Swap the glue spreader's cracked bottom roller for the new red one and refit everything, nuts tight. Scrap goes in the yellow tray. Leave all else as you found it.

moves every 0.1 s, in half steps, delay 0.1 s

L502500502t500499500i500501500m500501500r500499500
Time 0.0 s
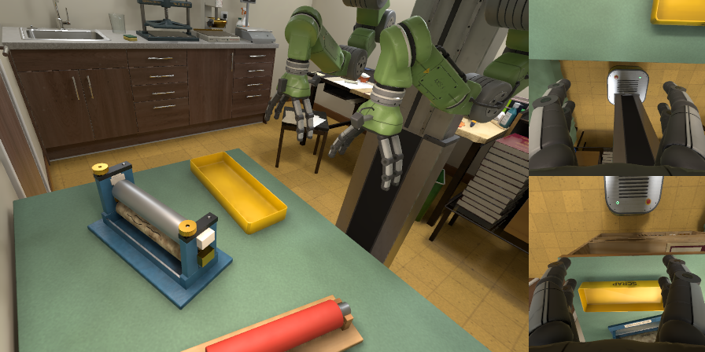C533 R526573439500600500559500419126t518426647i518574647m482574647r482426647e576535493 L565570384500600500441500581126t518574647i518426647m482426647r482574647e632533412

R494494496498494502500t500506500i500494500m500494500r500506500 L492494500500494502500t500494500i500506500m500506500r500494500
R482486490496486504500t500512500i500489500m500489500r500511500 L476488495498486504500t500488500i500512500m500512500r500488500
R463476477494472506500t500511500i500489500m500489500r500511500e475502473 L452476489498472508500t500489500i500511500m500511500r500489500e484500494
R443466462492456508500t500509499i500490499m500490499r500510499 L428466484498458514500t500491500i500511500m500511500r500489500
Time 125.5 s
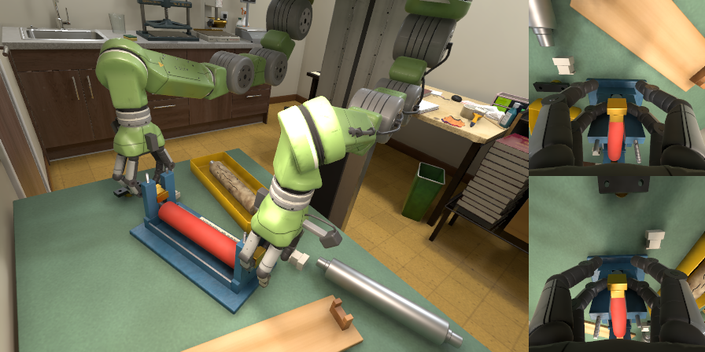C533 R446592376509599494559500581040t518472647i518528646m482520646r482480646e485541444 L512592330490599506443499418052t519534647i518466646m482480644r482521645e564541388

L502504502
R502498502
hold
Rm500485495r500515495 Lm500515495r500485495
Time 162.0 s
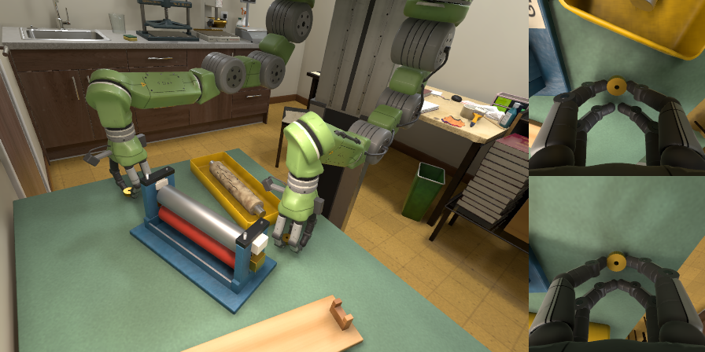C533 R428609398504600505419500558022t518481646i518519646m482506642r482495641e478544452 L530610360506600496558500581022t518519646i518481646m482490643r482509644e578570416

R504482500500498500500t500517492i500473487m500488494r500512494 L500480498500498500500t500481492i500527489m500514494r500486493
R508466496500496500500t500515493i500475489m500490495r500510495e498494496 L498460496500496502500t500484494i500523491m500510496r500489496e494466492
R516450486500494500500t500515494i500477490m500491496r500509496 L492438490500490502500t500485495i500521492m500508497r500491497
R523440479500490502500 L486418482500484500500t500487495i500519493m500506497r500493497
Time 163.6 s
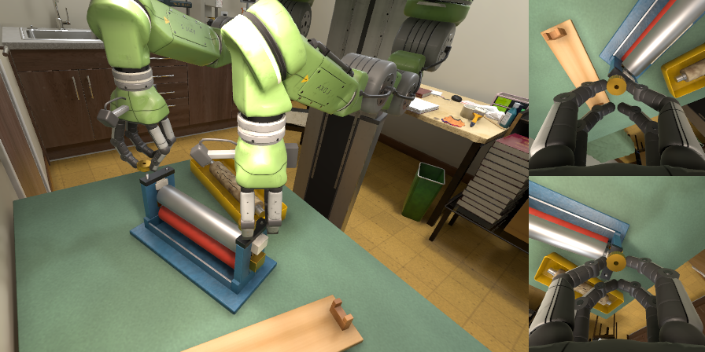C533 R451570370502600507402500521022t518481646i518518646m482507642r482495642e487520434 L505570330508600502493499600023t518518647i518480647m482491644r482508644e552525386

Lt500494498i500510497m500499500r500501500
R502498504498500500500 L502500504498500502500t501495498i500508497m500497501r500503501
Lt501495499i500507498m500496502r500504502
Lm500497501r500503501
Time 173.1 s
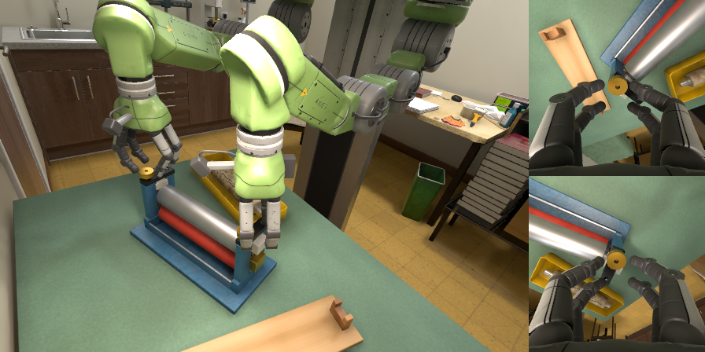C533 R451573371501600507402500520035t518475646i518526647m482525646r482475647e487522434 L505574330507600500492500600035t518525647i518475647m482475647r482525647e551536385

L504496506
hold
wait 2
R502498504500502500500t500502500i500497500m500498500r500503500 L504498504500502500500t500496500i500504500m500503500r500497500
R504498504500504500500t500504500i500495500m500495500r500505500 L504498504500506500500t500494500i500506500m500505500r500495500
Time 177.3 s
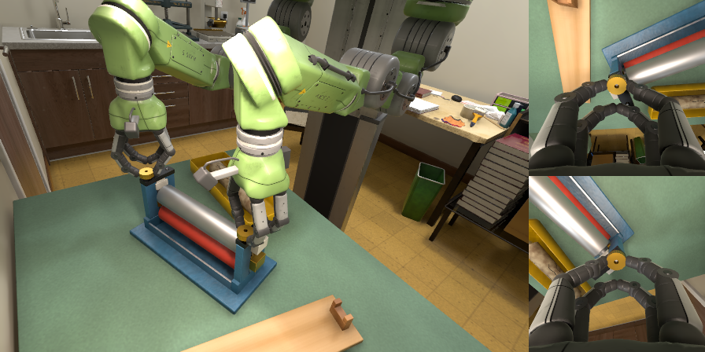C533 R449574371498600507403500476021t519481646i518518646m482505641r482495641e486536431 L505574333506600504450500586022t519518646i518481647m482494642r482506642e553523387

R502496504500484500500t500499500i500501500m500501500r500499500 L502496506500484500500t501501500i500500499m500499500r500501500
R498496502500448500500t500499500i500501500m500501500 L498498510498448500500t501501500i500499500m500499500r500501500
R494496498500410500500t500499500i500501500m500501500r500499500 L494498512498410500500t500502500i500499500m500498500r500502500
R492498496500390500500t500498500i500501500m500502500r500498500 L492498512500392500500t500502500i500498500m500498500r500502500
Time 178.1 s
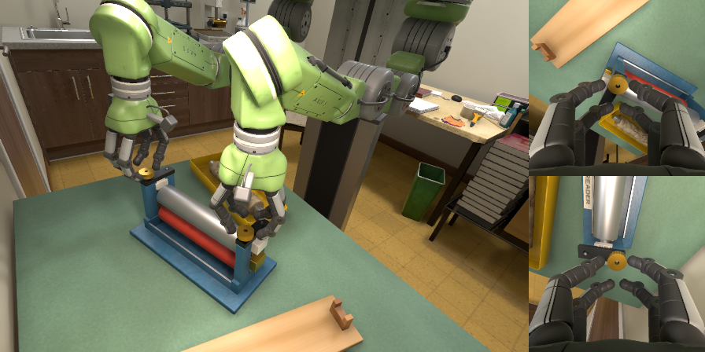C533 R446573368493600503466500406033t519475646i518524646m482513643r482487643e486534431 L502574335501600507400500506034t519525647i518475647m482486643r482514643e552529386

R504498488500388500500i500500501m500506502r500493502 L488498498500388500500r500506502
R506498488500386500500m500504501 L490498496500386500500
R510498490500386500500 L492498492500386500500m500498500
R514498492500388500500 L496498490500388500500
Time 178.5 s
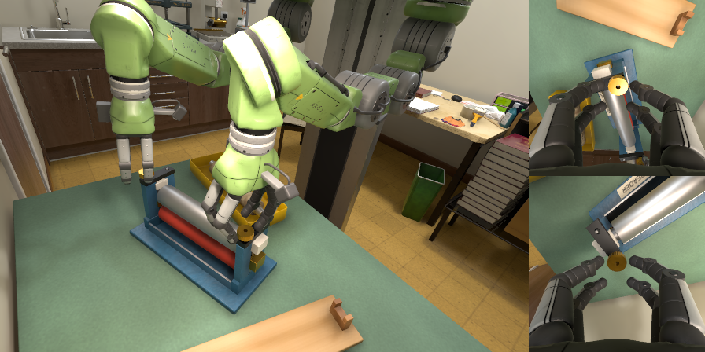C533 R446574365494600497547500412034t519475647i518525647m482523646r482476647e486533432 L498574334495600505428500431035t518525647i518475647m482476646r482524647e551534385

R514496494498388500500 L498498488498388500500r500501500
R516498498498388500500 L502498488498388500500
R518498502500388500500 L504496488500388500500
R518498504500388500500 L508498490500388500500
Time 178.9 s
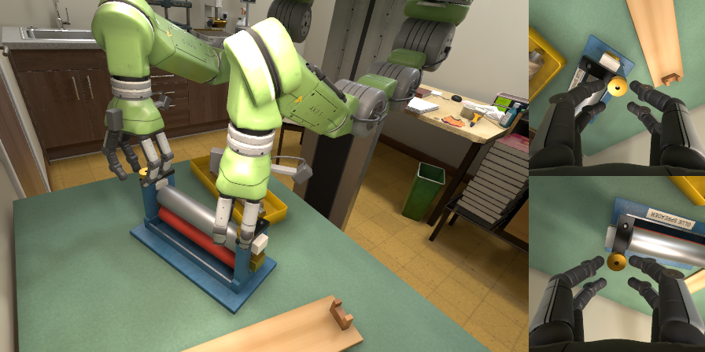C533 R449573362498600493597500475034t519475647i518525647m482524647r482476647e486531433 L497574330493600500502500400035t518525647i518475647m482475646r482525647e551538384

R518498506500388500500e502456504 L510498490500388500500e498504498
R516498510500388500500e502464502 L512498492500386500500e498502498
R516496512500388500500e500484498 L514496492500386500500e498496498
R512498514500388500500e498498496 L518498496500388500500e500498498
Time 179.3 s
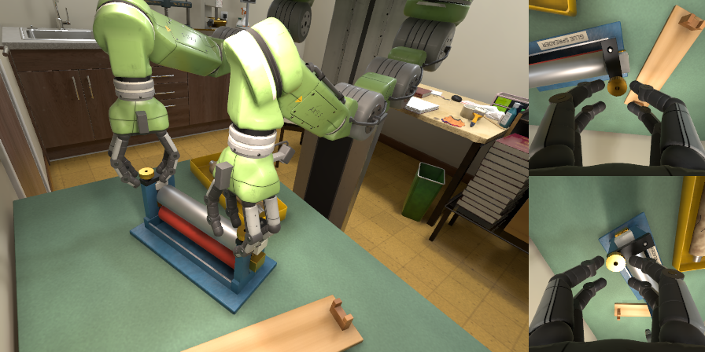C533 R453573363504600494584500554034t519475647i518525647m482525647r482476647e487525434 L498574327495600495575500434035t518525647i518475647m482475646r482525647e550539384

R510498516500386500500e498496496 L520498501500388500500e498500500
R507498520500386500500e498498498 L520498505500388500500e498500500
R505498520500388500500e498494498 L518498506500388500500e498498500
R501498520500388500500e498492498 L518496510500388500500e498498498
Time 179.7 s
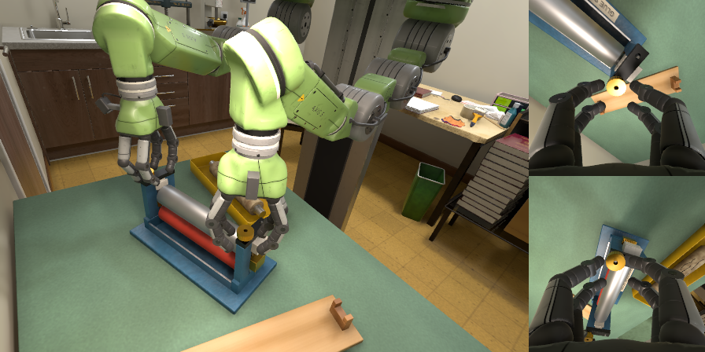C533 R454573366507600499517500599034t519475647i518525647m482525647r482476647e487525434 L502574326501600493599500511035t518525647i518475647m482475646r482525647e550539384

R498498518500388500500e498494496 L518498512500388500500e498496498
R494498518500386500500e496496496 L514498514500386500500e498490500
R492498516500386500500 L514498518500388500500
R490500514500386500500 L509498522500388500500
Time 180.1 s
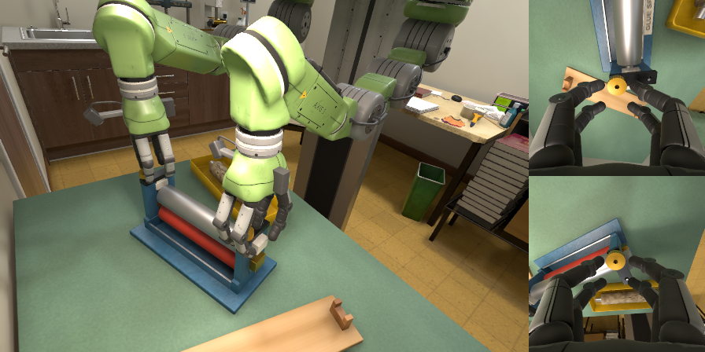C533 R454573369505600504439500579034t519475647i518525647m482525647r482476647e487524434 L504574327505600496559500581035t518525647i518475647m482475646r482525647e550539384

R490500510500394500500e496502496 L507498520500396500500
R494496506500434500500 L506496514500434500500
R498500506500476500500 L504496508500474500500
R502498504 L504498504
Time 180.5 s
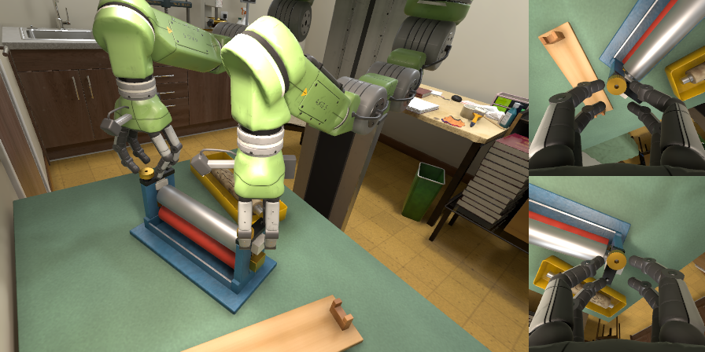C533 R451573371501600507402500522034t519475647i518525647m482525647r482476647e487523434 L506574331507600500494500600035t518525647i518475647m482475646r482525647e551536385

hold
hold
hold
R502498504500502500500t499506500i500494500m500495500r500505500 L504496504500502500500t500495500i500505500m500505500r500495500
R502498504500504500500 L504496504500506500500m500509500
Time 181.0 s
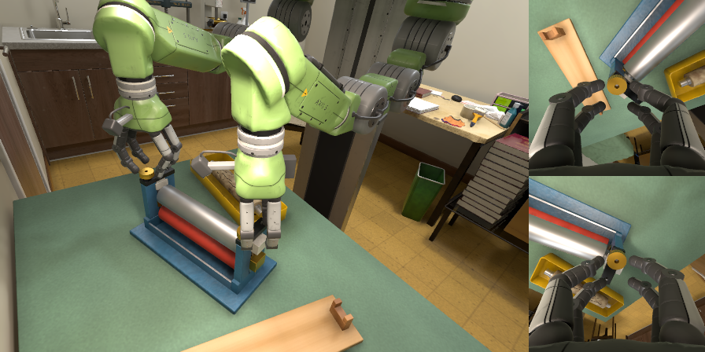C533 R451573371501600507402500520034t519475647i518525647m482525647r482476647e487523434 L506574331507600500492500600035t518525647i518475647m482475646r482525647e551536385

R504498504500510500500t500506500i500494500m500495500r500505500 L502496504500512500500t500495500i500505500m500504500r500495500
R506498502500522500500t500501500i500494500m500495500r500505500 L502498502500522500500t500495500i500505500m500504500r500495500
R510500500500556500500t500503499i500497499m500499500r500502500 L502498496500556500500t500495500i500501500m500503500r500495500
R512500496500590500500t500515494i500479492m500482493r500518493 L502498492500590500500t500487495i500521492m500519493r500481492
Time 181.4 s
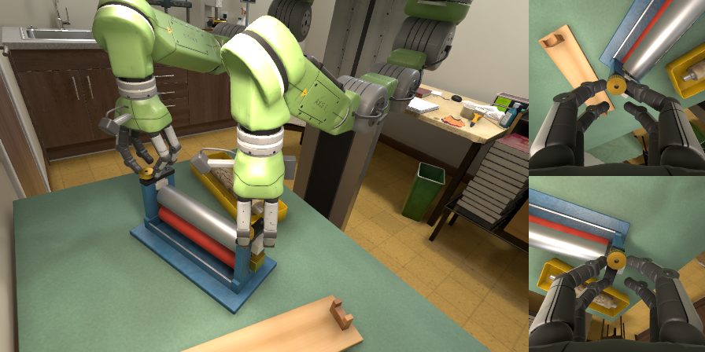C533 R452573371502600507406500533025t518480647i518520648m482518647r482482647e487523434 L505574330507600500506500600025t518519647i518479647m482482646r482518647e551536385

R514500494500608500500t500526488i500465481m500468483r500532483 L498498490500608500500t500474486i500539478m500535480r500465479
R512498492500612500500t500529485i500461477m500467480r500532480 L494498490500612500500t500472484i500543473m500535477r500465477
R508498490500612500500t500526488i500466481m500481489r500519489 L492498492500612500500t500477488i500537480m500521487r500479488
R506496490500612500500t500523490i500469485m500485492r500515492 L490496496500610500500t500479490i500534483m500518490r500482490
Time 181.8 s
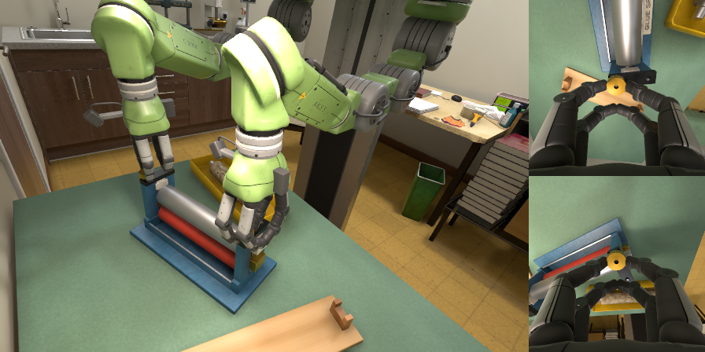C533 R454574368507600503456500590021t518482646i518518646m482505641r482495641e487528433 L504574327505600495575500566021t518517646i518480646m482495641r482505641e551535385

R502496490500612502500t501521490i500470485m500487493r500514493 L488496500500610500500i500533484m500517491r500483491
R500498490500612502500t501521491i500472487m500488494r500513494 L486496502500612502500t500480491r500483491
R496498492500612500500t501520491i500473487r500512494 L486496506500612502500t500481491i500532484m500516491r500484491
R492496492500612500500t500519492i500473488m500489495r500511494 L488496510500612500500i500531485r500485492
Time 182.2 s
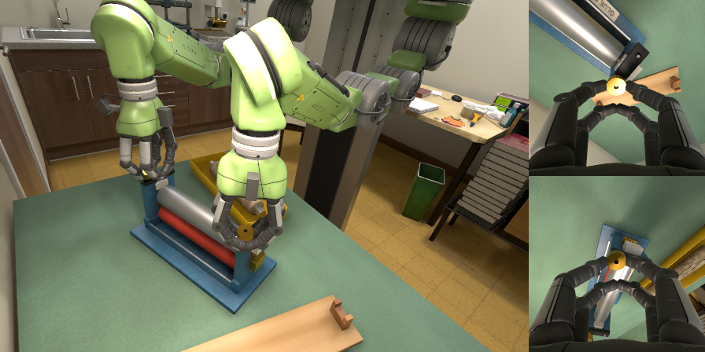C533 R455574365506600498536500593021t518481646i518518646m482505641r482495642e486534432 L501574326499600494600500491021t518517646i518480646m482495641r482505641e551533385

R490498496500612500500i500474488 L488496514498612500500m500515492
R488498498500612502500i500474488m500490495 L490496516500612500500
R486496502500612502500i500475489r500510495 L494496518500612500500
R486498504500612500500t500518493 L495496520500610500500
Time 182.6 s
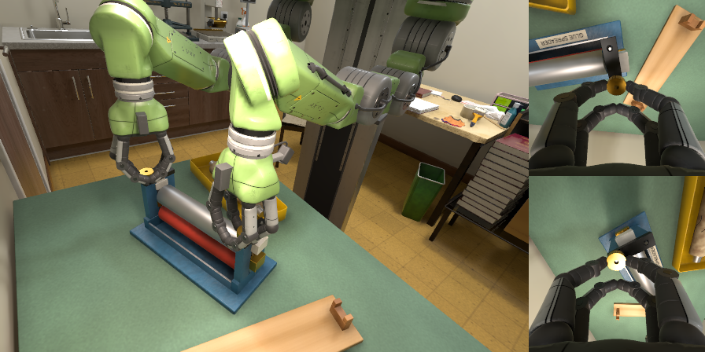C533 R452574362503600494593500537021t518481646i518518646m482506642r482495642e486537431 L498574327495600496561500421021t518518646i518481646m482495641r482505641e552531386

R486498508500612500500m500491495 L499496522500612500500
R488496512500612502500 L503496522500612500500
R488496514500612502500 L505496522500610500500i500531485m500516491r500484491
R490498516500612500500i500476490m500491496r500509496 L509496522500610500500e498482500
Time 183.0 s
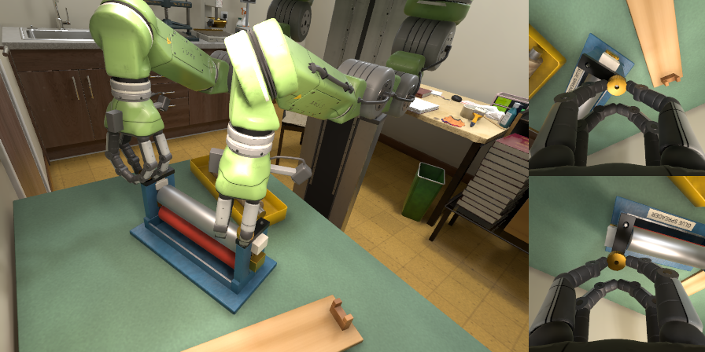C533 R449574362498600494594500467021t518481647i518518646m482506642r482495642e485538430 L497574330493600500493500400021t518518646i518481646m482495641r482505641e553528387

R491498520500612500500e496498496 L513496520500612500500t500479490i500532484m500517491e498490496
R495498522500612500500e498496496 L516496516500612500500e496492494
R499498522500612500500t501516493i500476490m500492496r500508496e500496500 L518496514500610500500t500477489m500518490r500483490e496490494
R501498522500612500500i500477490m500493497e500496498 L520496513500612500500e496492494
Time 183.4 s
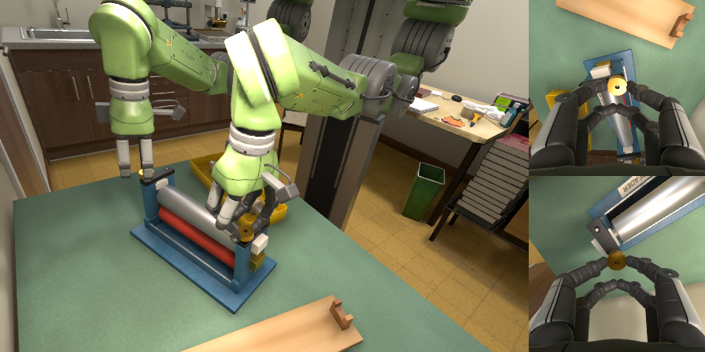C533 R446574365494600497540500408021t518482647i518519647m482506642r482495642e485539430 L498574334495600505423500437021t518519646i518482646m482495641r482505641e553526387

R505498522500610500500t501515494r500507497 L520498509500612498500e494492494
R509496522500610500500i499478491e500498498 L520496505500612498500e494496494
R511498520500612500500e500492496 L520496501500612500500e496494496
R514498518500612500500 L518496498500612500500
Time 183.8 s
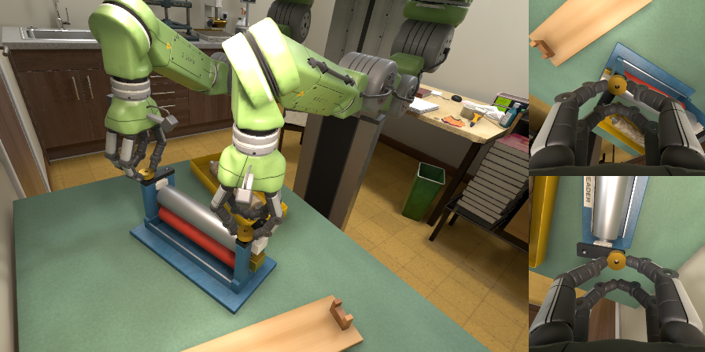C533 R446574369494600503451500413022t518481647i518519647m482506642r482494642e485539430 L502574335502600507403500523021t518518646i518482646m482495641r482505641e553525387

R518496516500612500500 L516498496500612500500
R518498514500604500500 L514498494500604500500e498502498
R514498510500566500500 L510496496500566500500
L506496502500526500500t500477489i500533483m500519489r500482489
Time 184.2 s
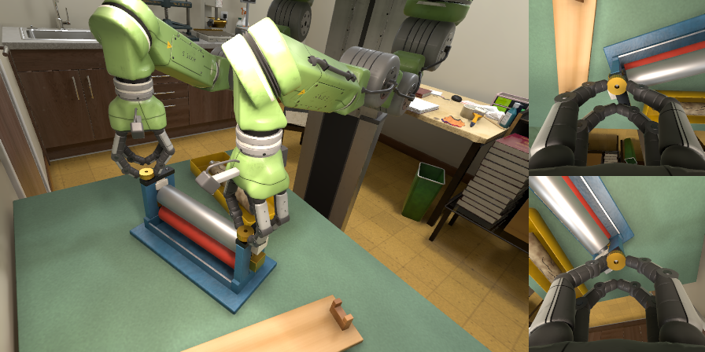C533 R449574371498600507404500471022t518481647i518518647m482506642r482494642e486536431 L505574333506600504445500584021t518518646i518481646m482495641r482505641e553522387

R504496506500504500500
hold
hold
R504498504500496500500t500513495i500483493m500494497r500506497 L504496504500494500500t500482492i500526488m500514492r500486492
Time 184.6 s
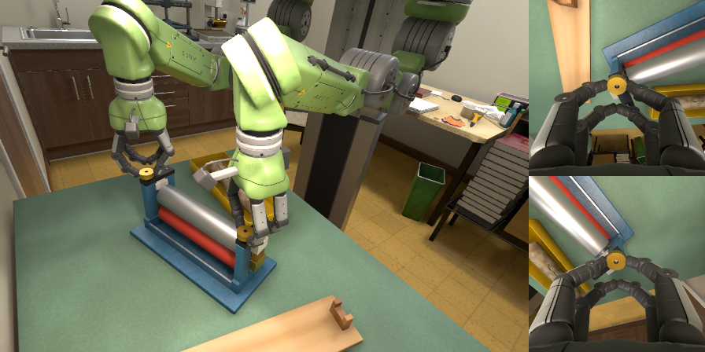C533 R449574371498600507403500475022t518481647i518518647m482506642r482494642e486536431 L505574333506600504450500587021t519518646i518481646m482495641r482505641e553523387

R502498504500484500500t500504499i500494498m500498499r500502499 L502496506500484500500t500494498i500509497m500505498r500495498
R498496502500448500500t500499500i500501500m500501500r500499500 L498496510498448500500t500501500i500499500m500499500r500501500
R494498500500410500500t500499500i500501500m500501500r500499500 L494498512498410500500t500501500i500499500m500499500r500501500
R492498496500392500500t500498500i500501500m500502500r500498500 L492498512500390502500t500502500i500499500m500499500r500501500
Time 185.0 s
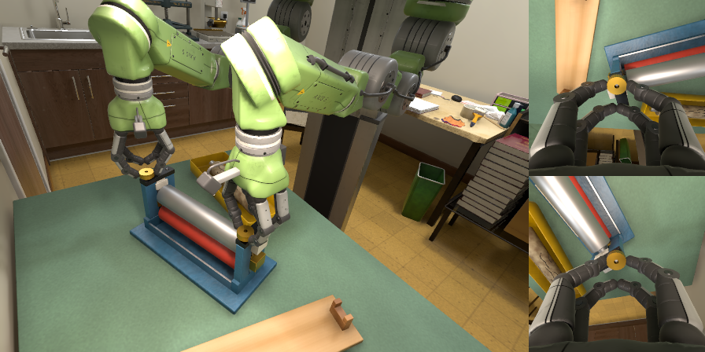C533 R448574370497600506413500451025t518480647i518520647m482507642r482493642e486535431 L504574334505600505430500571025t519520646i518479647m482493642r482507642e553524387

R492498492500388500500t500498500i500501500m500502500r500498500 L490498510500386502500t500502500i500499500m500498500r500502500
R496498490500388500500t500495499i500504499m500508501r500492501e498496498 L488498508500386500500t500504500i500496500m500493501r500507501e494516494
R498496488498386500500t500497500i500505499m500512503r500487503 L486498504500388500500t500505500i500497500m500487503r500512503
R502496488498386500500t500498500m500512503r500487503 L488498500500388500500m500487504r500513504
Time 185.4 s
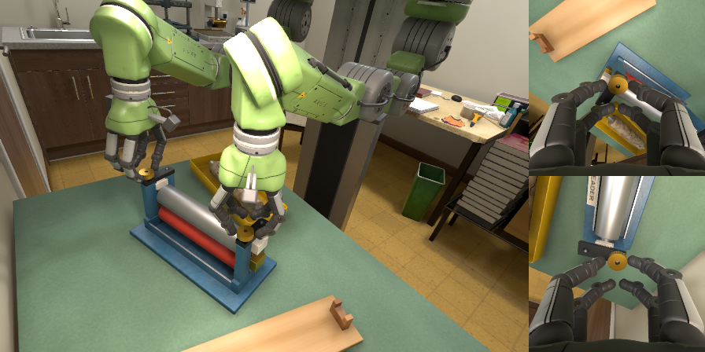C533 R446574368493600502476500403032t518476646i518524647m482512643r482488643e486535431 L501574335500600507400500496031t519524646i518477647m482489643r482511642e552529386

R504498490500388500500i500501500m500509503r500490503 L488498498500386500500t500501500i500499500m500490503r500510503
R508500490500388500500m500506502 L490498494500386500500t500499501m500494502r500506502
R510498490500388500500r500497501 L492498492500388500500r500504501
R512498492500388500500i500499500 L496498490500388500500t500499500m500498500
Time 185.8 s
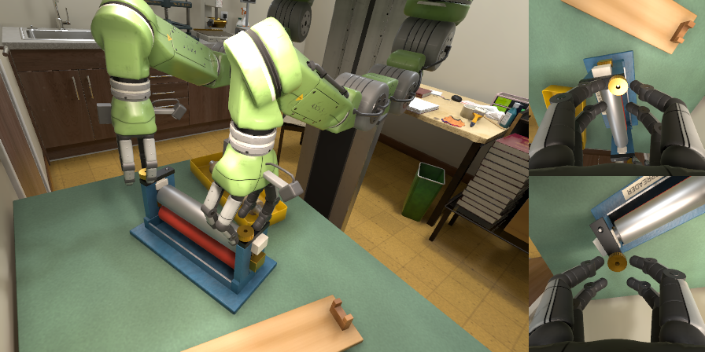C533 R447574365494600497547500412035t518475647i518526646m482523646r482477646e486534432 L498574334495600505428500431035t519526646i518476647m482477646r482522646e551534385

R514496494500388500500r500499500 L498498490500388500500
R516498498498388500500m500501500r500499500 L500498488500388500500m500499500
R518498500498388500500 L504498488500386500500
R518498504500388500500 L508498488500386500500
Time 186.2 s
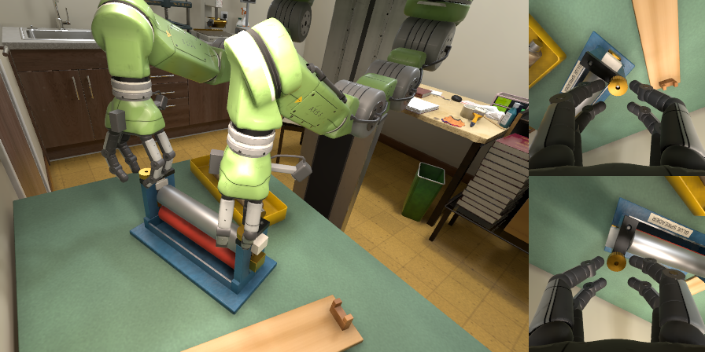C533 R450574362499600493599500485035t518475647i518525646m482525647r482475647e486531433 L497574330493600500512500401034t519525646i518475647m482475646r482524646e551538384

R518496506500386500500e502456504 L510498490500388500500e498502496
R518498510500388500500e502462504 L512498492500388500500e496502496
R516498512500388500500e500484500 L516496494500386500500e498500496
R512498514500388500500e498496496 L518498496500388500500e498500500
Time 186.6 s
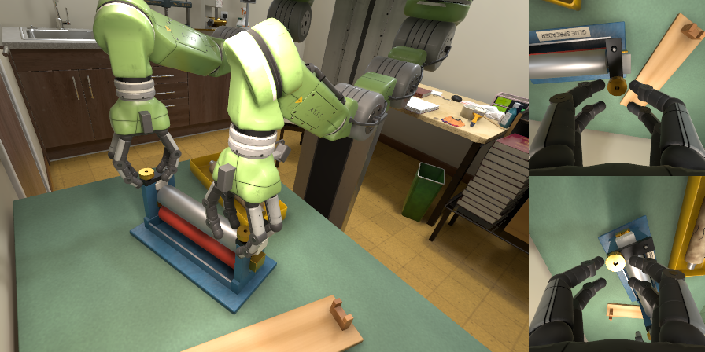C533 R453574363505600495578500562035t518475647i518525646m482525647r482475647e487525434 L499574327496600495582500442034t519525646i518475647m482475647r482525646e550539384

R510496516498386500500e498498498 L518498498500388500500e500496498
R507498520500386500500e498496498 L520498505500388500500e498498498
R503500520500388500500e498496496 L520496507500388498500e496498500
R499498520500388500500e498494496 L518498510500388498500e496494496
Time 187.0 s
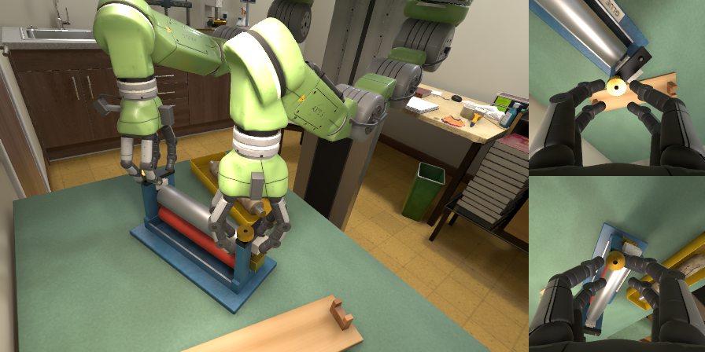C533 R455574366507600500507500600035t518475647i518525646m482525647r482475647e487525434 L502574326501600493598500521034t519525646i518475647m482475647r482525646e550540384

R498498518500388500500e498492496 L516498512500388500500
R494496516500386500500e498494496 L514496516498388500500
R494500516500386500500 L514498518500388500500
R490498514500388500500 L509496520500388500500
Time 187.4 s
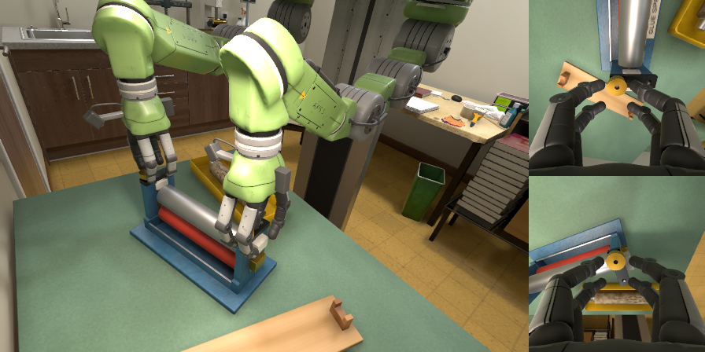C533 R453573369505600505431500572035t518475647i518525646m482525647r482475647e487524434 L505574328506600496551500586034t519525646i518475647m482475647r482525646e550539384

R490500512500396500500 L509498520500394500500
R494496506500432500500e496512494 L506496514500432500500
R500500506500474500500
R502500504 L502500504500496500500
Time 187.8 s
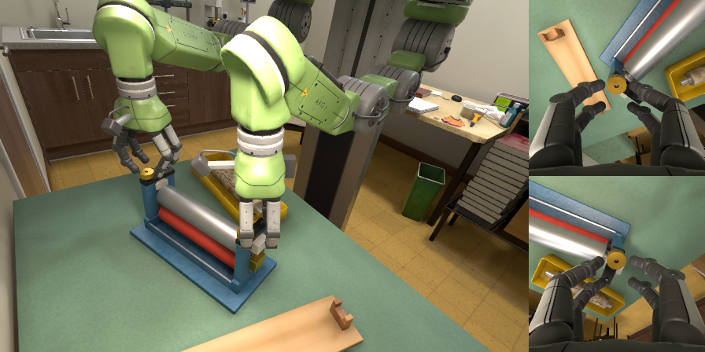C533 R451574371501600507402500520034t518475647i518525646m482525647r482475647e487522434 L506574331507600501493500600034t519525646i518475647m482475647r482525646e551536385

L502496504
hold
hold
R502498504500502500500t500503500i500498500m500497500r500503500 L504496504500502500500t500498500i500503500m500503500r500498500
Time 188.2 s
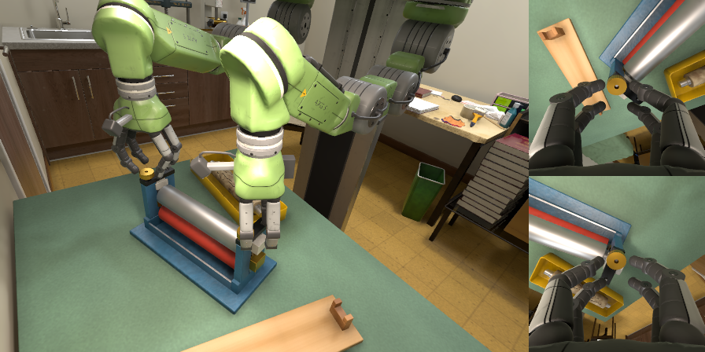C533 R451574371501600507402500520034t518475647i518525646m482525647r482475647e487523434 L505574331507600501492500600034t519525646i518475647m482475647r482525646e551536385

R502500502500506500500t500505500i500492500m500495500r500505500 L504498502500506500500t500495500i500505500m500505500r500495500
R504500502500510500500t500505500i500494500m500495500 L504498502500512500500i500505500
R506500502500522500500t500505500m500495500r500505500 L504498502500522500500t500495500i500505500m500505500r500495500
R510498500500556500500t500501500i500501500m500495500r500505500 L502498496500556500500t500498500i500500499m500505500r500495500e500488500
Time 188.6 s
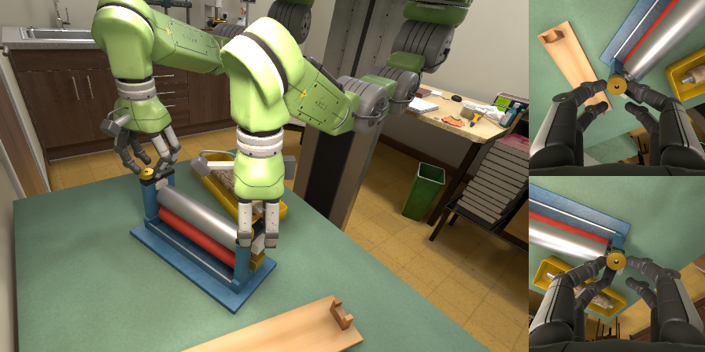C533 R451574371502600507403500526026t518479647i518521647m482521647r482480647e487523434 L506574330507600500499500600026t519521647i518479647m482480647r482520646e551536385

R514498498500592500500t500507497i500490497m500491497r500509497 L500498492500590500500t500494498i500511496m500509497r500491497
R514498494500608500500t500522490i500470486m500472486r500527486 L496496490500608502500t500480491i500532485m500528486r500472486
R512500492500610500500t500532482i500456473m500460474r500539474 L494500492500612500500t500468482i500545472m500540473r500460473
R508498490500612502500m500469479r500531479 L492498494500612500500i500545472m500531479r500469479
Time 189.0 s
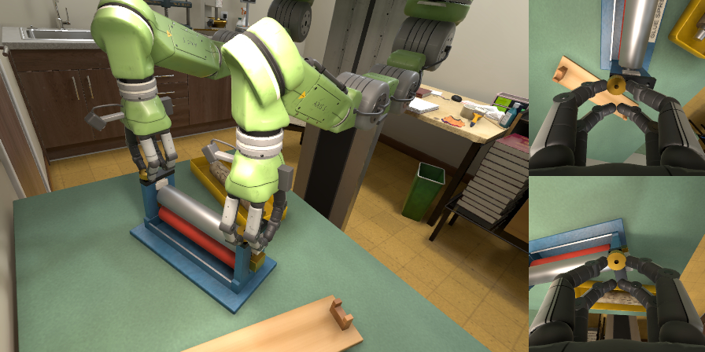C533 R454574369506600505439500579021t518482646i518519646m482505641r482494641e487527433 L505574328506600496560500580021t519518646i518481646m482495641r482505641e551534385

R506498490500612502500t500530484i500459475m500474483r500526484 L490496496500612500500t500470484i500543474m500527483r500473483e502484502
R502498490500612500500t500529486i500460478m500476486r500524486 L488496500500612502500t500473486i500541476m500525485r500475485e502482502
R500498492498612500500t501528486i500461478m500477486r500523486e496510496 L488496504500612502500t499474487i500540478m500524486r500477486e502492500
R496496492500612500500t501527487i500462479m500478487r500522487e496506498 L488496506500612500500t499475488i500539479m500522487r500478487e500488498
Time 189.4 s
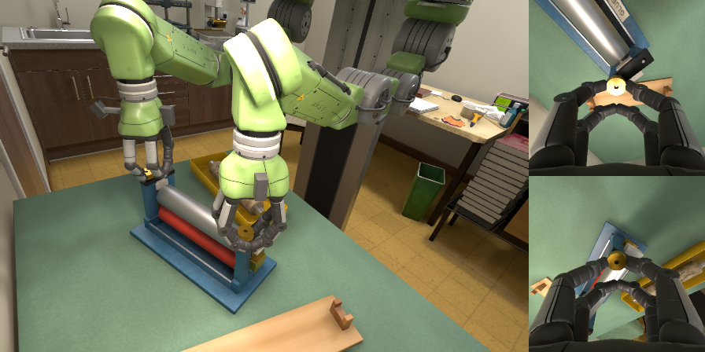C533 R455574366507600500506500600020t518482646i518518646m482505641r482495641e486533432 L502574326501600493598500521020t519517645i518481646m482495641r482505641e552532386

R494498494500612500500t501526488i500464481m500479488r500521488 L488496510500612500500t500476489i500538481m500521488r500479488e500476502
R490498496500612500500m500480488r500520488 L488496514500612500500t500477489i500536481m500520488r500480488
R488498498500612500500t500525488i500466482r500519489 L490496516500610500500t500477490i500535482m500519489r500481489
R486498502500612500500t500524489i500467483m500482489r500518490 L494496518500612500500t500478490i500534483m500518490r500482490
